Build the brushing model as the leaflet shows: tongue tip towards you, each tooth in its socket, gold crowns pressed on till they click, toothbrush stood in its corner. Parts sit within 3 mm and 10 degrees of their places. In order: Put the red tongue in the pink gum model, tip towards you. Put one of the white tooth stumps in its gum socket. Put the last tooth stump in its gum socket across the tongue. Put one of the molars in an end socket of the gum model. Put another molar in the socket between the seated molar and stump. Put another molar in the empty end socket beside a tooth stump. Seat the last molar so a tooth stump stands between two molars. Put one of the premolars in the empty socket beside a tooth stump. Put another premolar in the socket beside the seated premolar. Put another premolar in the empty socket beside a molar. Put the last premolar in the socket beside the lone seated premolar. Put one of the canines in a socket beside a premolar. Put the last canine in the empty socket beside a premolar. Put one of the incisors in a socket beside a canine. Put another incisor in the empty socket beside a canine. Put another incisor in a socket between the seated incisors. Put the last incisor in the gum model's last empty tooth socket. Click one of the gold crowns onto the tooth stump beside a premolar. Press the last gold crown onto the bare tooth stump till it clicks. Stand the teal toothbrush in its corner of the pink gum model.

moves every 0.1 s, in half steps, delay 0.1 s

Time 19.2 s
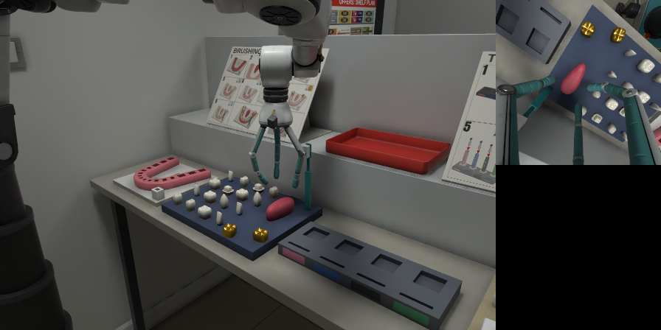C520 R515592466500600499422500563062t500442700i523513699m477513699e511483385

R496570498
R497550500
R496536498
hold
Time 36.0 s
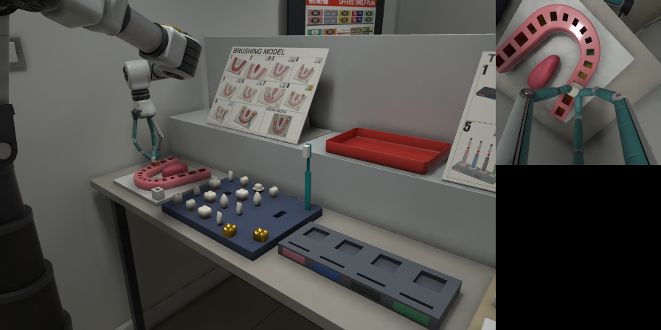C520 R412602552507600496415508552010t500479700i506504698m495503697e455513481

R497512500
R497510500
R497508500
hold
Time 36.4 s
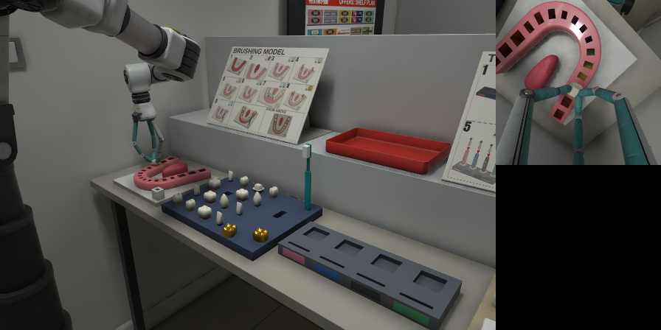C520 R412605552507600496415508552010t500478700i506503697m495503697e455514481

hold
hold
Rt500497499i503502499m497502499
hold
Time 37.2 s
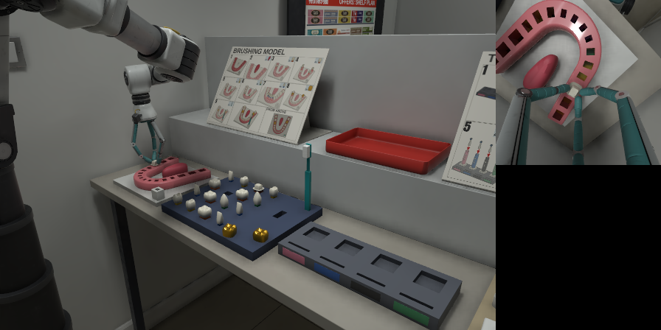C520 R412606552507600496415508552018t500474700i509505696m492505696e454514481

Rt500500501i505503502m495503502
Rt500502500i503502502m497502502
hold
Ri501501501m499501501
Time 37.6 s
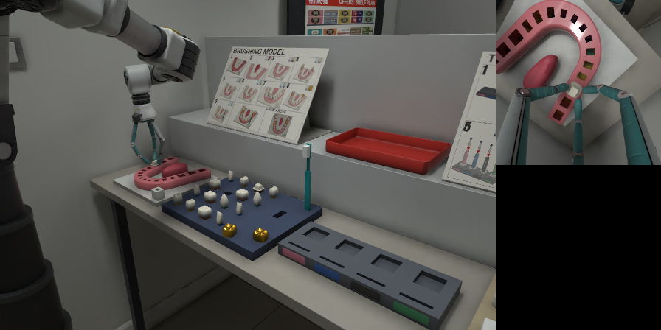C520 R412606552507600496415508552028t500473700i515509698m486508698e454514481

Rm499501501
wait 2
R499482498
R500464497
R507440493498494501500
R521428485498484501500
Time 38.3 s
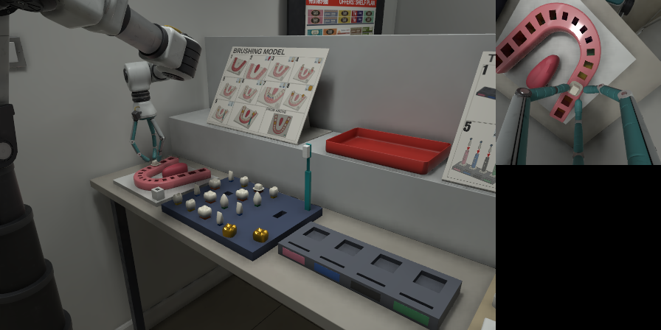C520 R412602552507600496415508552029t500473700i515509699m485509699e455513481

R556436464500470503500
R590454444498458504500
R621476422498450504500
R637488413496446505500
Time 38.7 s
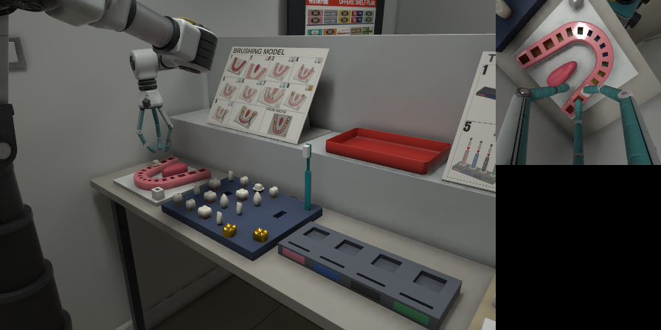C520 R423593546506600497407507536029t500473700i515509699m485509699e466509477

R642496409496444505500
R643498408498444504500
R643498408498444504500
R643496408498446504500
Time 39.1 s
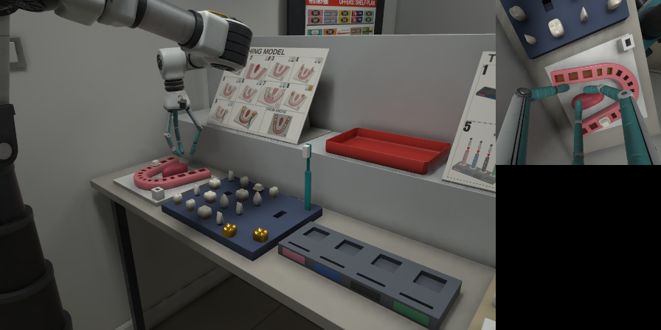C520 R447593531504600498400504504029t500473700i515509699m485509699e487506460

R645496410498446504500e579464381
R645496410500446503500
R645496410500444503500
R643496408500444503500
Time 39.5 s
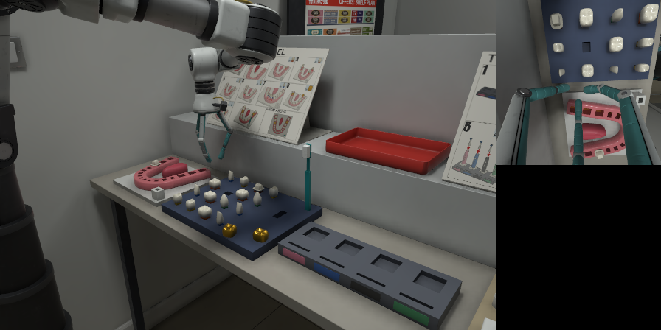C520 R472592517503600499404502473029t500473700i515509699m485509699e501501440

R640498411500444503500
R634506415500444503500
R608528431501444502500
R578552451501448502500
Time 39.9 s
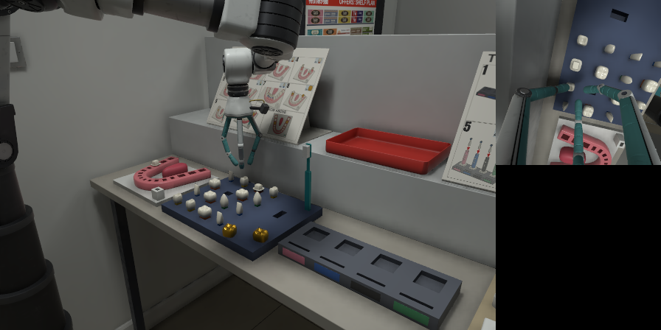C520 R495593502501600499417500444029t500473700i515509699m485509699e509495420

R543568471501462502500
R519570486500478500500
R504558495
R498542497
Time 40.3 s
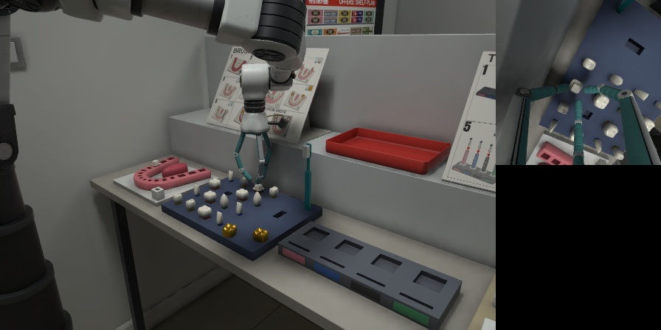C520 R503604498500600500430500428029t500473700i515509699m485509699e509497415

R497522500
hold
hold
hold
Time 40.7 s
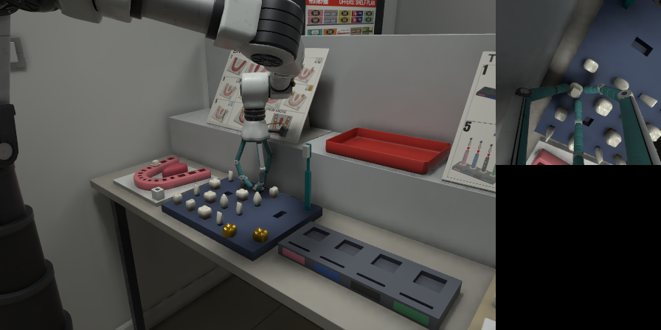C520 R503608498500600500431500428029t500473700i515509699m485509699e508499416

hold
Rt500504500i495497499m505497499
hold
Rt500504500
Rt500505500i496497499m504497499
Ri496497499m504497499
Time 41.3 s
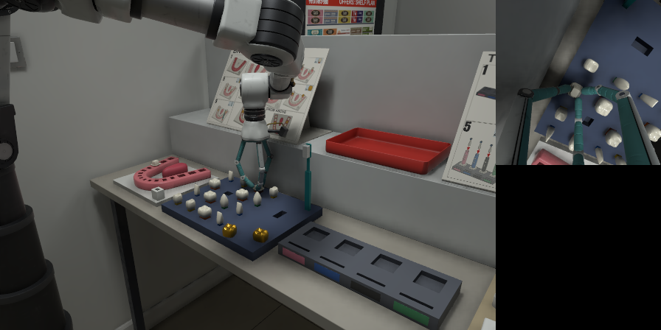C520 R503609498500600500431500428019t500477700i511507698m489506698e508499416

Rt500505499i496497499m504497499
Rt500506499i496497499m504497499
Rt500507499m503498500
Rt500507498i498497500m502498500
Rt500508498i499497500m501497500
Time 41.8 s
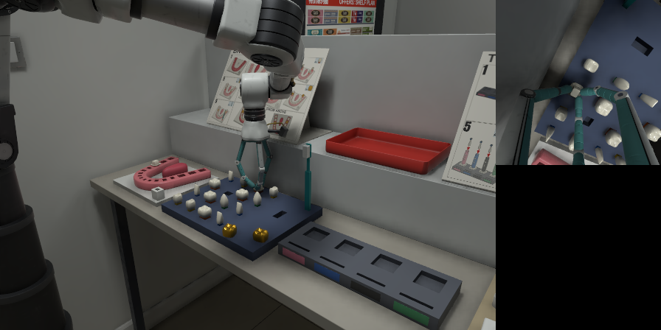C520 R503608498500600500431500428014t500480700i508506698m492506698e508499416

hold
hold
R498484497
R496466498500498500500
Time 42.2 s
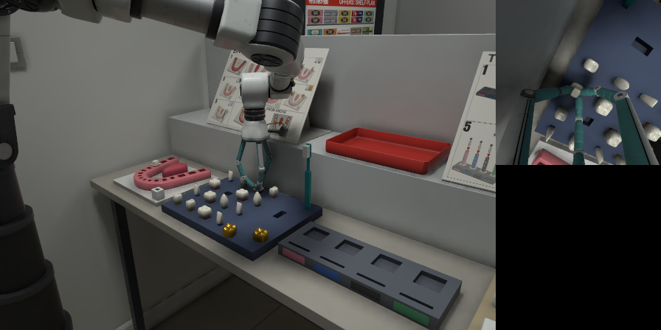C520 R503608498500600500431500428015t500481700i508506699m491507699e508499416

R496440501503486500500
R488420504503470500500
R464408519503452500500e508468497
R433410534501440502500e502476520
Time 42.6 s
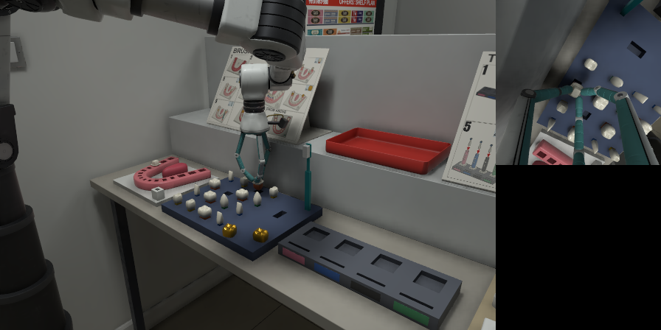C520 R503601498500600501436501423015t500481700i509507699m491507699e509496414

R400434556503432500500e495490548
R375462569504430502500e486506572
R360482577504430502500
R357492579503430500500
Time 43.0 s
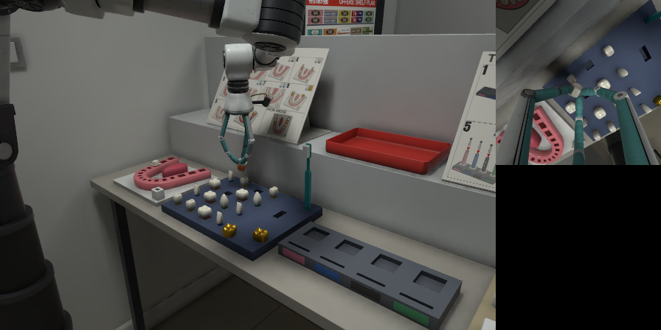C520 R489589506499600502468502405015t500481700i509507699m491507699e509494420

R360494579504430499500
R366498575506430501500
R381508564507430500500
R400520553507430500500
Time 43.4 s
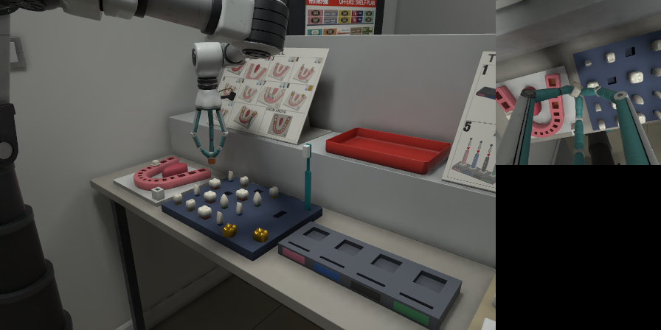C520 R466589519498600504508504400015t500481700i509507699m491507699e503497437

R428536537507430500500
R455546523506434498500
R477546509506452498500
R490538503
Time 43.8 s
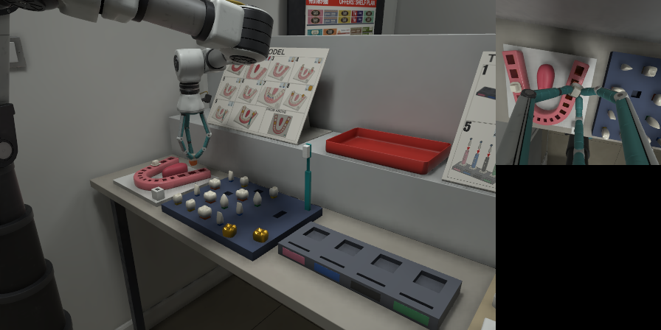C520 R452594527496600506546507412015t500481700i509507699m491507699e497501447

R496522498
hold
hold
hold
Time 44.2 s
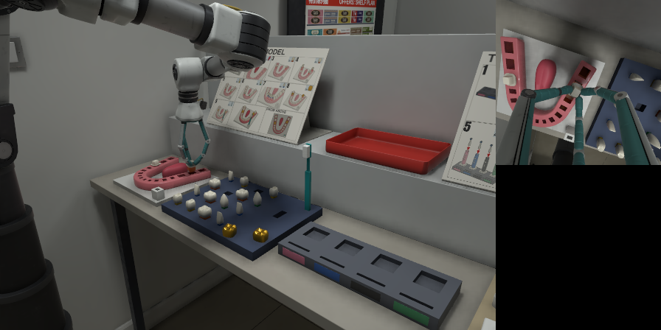C520 R451599527496600507556508418015t500481700i509507699m491507699e496503447

R497498500
hold
R497500500
R498502497
R498506497
R498508497
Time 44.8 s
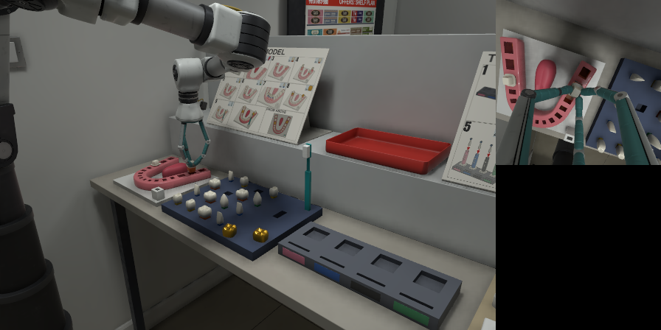C520 R451599527496600507556508418015t500481700i509507699m491507699e496504447

R496510498
R496510498
R497512500
R497512500
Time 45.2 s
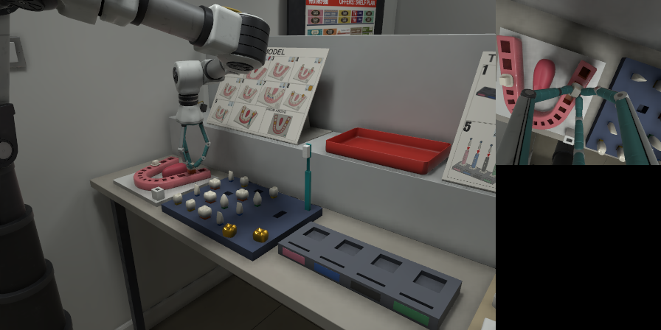C520 R451601527496600507556508418015t500481700i509507699m491507699e496505447

R497512500
R497512500
R497510500
R497510500
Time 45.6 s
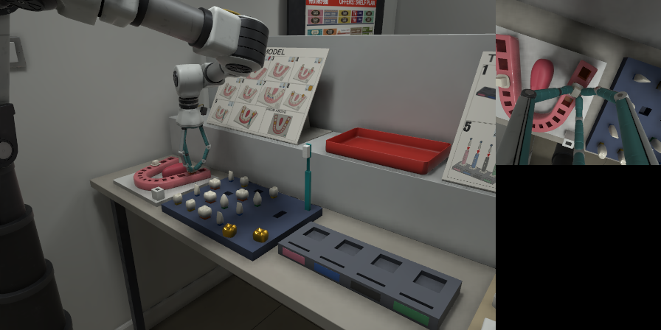C520 R451604527496600507556508418015t500481700i508507699m491507699e495506447

R499508498
hold
hold
hold
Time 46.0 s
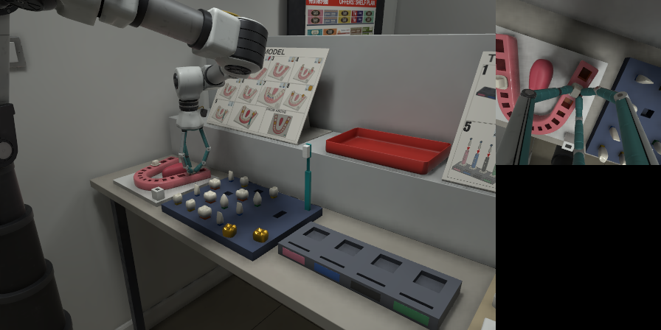C520 R451605527496600507556508418014t500481700i508506699m492507699e495506447

Rt500497499i503502499m497502499
Rt500498499
Rt500498499
Rt500496500i504503501m496503501
Rt500495500
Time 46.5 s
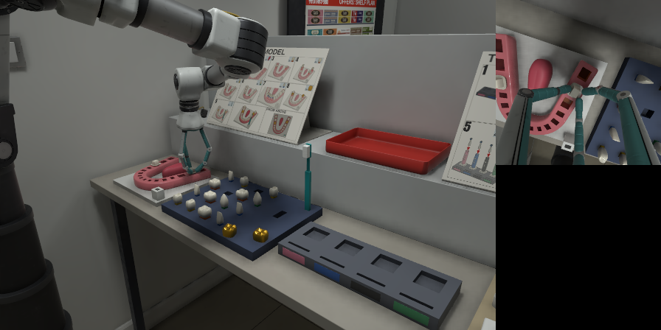C520 R451606527496600507556508418021t500478699i511508698m489508698e495506447

Rt500494501i503501501m497501501
Rt500494501
Rt500495500
Rt500496500i501499501m499499501
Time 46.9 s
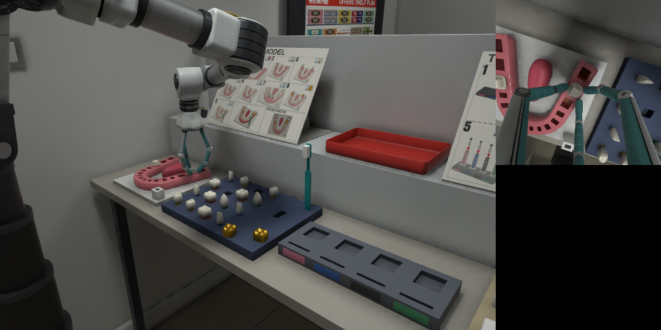C520 R451606527496600507556508418030t500470700i514510699m486510699e495506447

Rt500496500
Rt500495500
hold
Rt500497500
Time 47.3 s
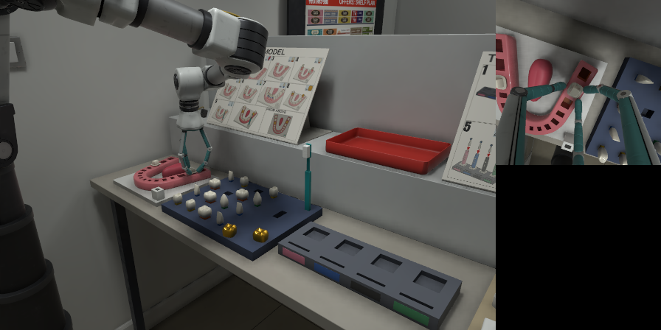C520 R451606527496600507556508418035t500464700i515509700m485509700e495506447

hold
R496490498t500499500
R496478498
R499460498498502501500
R500444497497508500500
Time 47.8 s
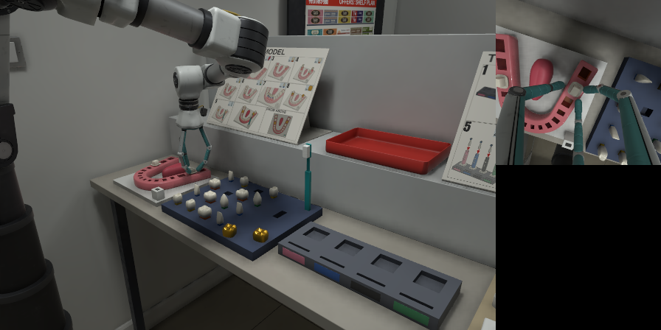C520 R451604527496600507556508418036t500462700i515509700m485509700e495506447

R506440491497522500500
R510448480496540501500
R518460470496554501500e521478475
R526470461496562501500
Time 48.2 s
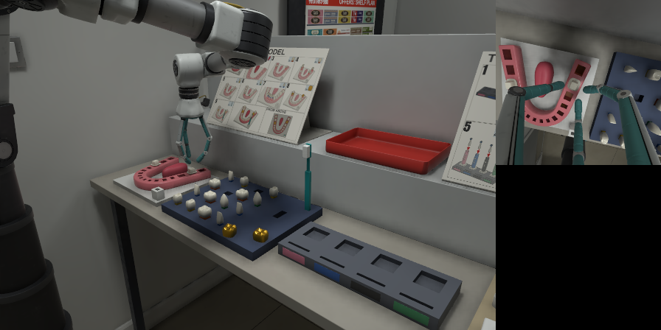C520 R453595525496600506543507410036t500462700i515509700m485509700e497502446

R532480455496564501500
R538490447494566502500
R539496445494566502500
R539498445494566499500
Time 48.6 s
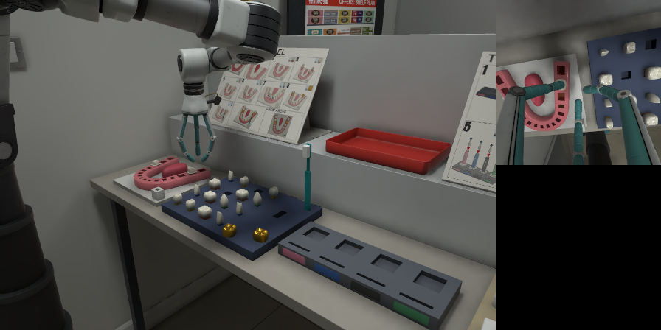C520 R459592518497600504507505400036t500462700i515509700m485509700e501500439

R537502449494564499500
R534506451494564499500
R530516456494564499500
R524524465496566498500
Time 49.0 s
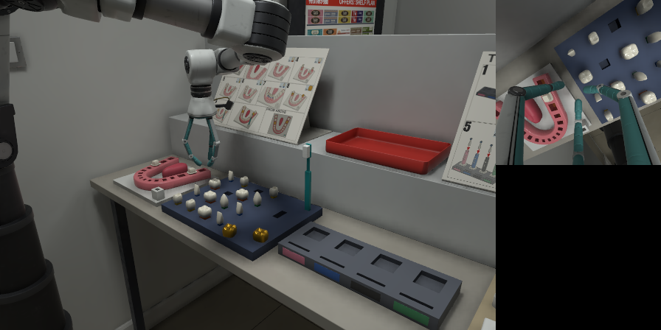C520 R465593509499600502470502405036t500462700i515509700m485509700e505499431

R517532475496564498500
R508538484496562498500
R504544492499548498500
R499552496499530498500
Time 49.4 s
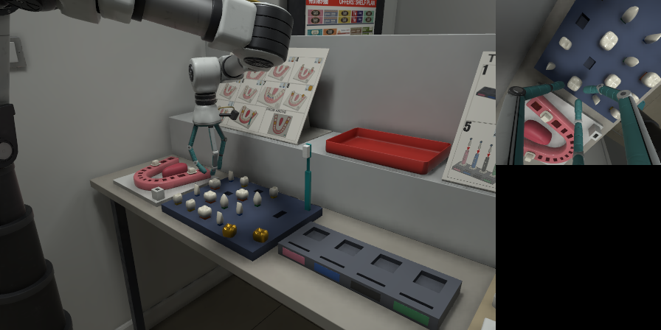C520 R469599505500600500438500422036t500462700i515509700m485509700e505501428

R498550497
R496542498
R499528498
hold
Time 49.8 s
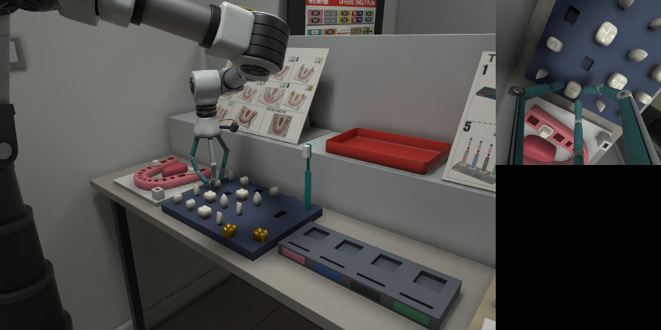C520 R469607505500600500431500428036t500462700i515509700m485509700e504505428

hold
hold
hold
Rt500506500i497498501m503498501
hold
